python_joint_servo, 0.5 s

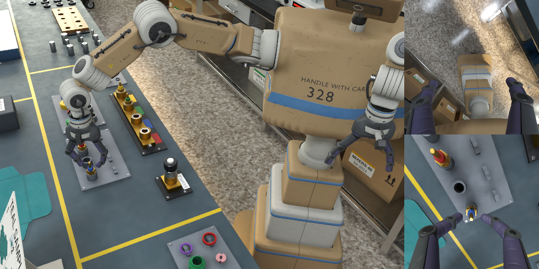R joints -47 132 -40 70 8 47 31, 283 -699 63, 0 1 -100, -11 99 1, 34, tips 0 -25 146, 0 25 146. L joints 121 -2 -89 105 -81 29 -70, 282 31 193, 0 0 -100, 0 -100 0, 126, tips 0 75 146, 0 -74 147. Torso joints 501. Base. Camera 1032 -276 828, -77 -10 -63, -15 99 4
right.servo_j([-0.817, 2.302, -0.697, 1.214, 0.143, 0.819, 0.536])
right.gripper.move(0.034)
right.move_thumb(0.000, -0.025, 0.146)
right.move_index(0.000, 0.025, 0.146)
left.servo_j([2.116, -0.030, -1.555, 1.841, -1.415, 0.502, -1.226])
left.gripper.move(0.126)
left.move_thumb(0.000, 0.075, 0.146)
left.move_index(0.000, -0.074, 0.147)
torso.move(0.501)
base.move(0.000, 0.000, 0.000)

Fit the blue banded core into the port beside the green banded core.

right.servo_j([-0.892, 2.271, -0.640, 1.196, 0.141, 0.775, 0.536])
left.servo_j([2.116, -0.029, -1.555, 1.842, -1.415, 0.502, -1.226])
